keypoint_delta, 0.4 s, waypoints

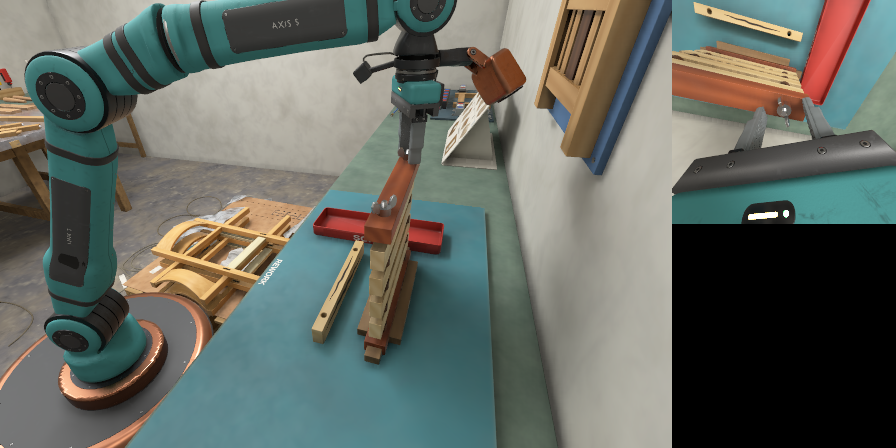R 123 215 572, 0 100 -1, -12 0 99, 51. Camera 1270, -2 54 84, 100 4 0

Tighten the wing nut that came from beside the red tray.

R500500498556500546442499460
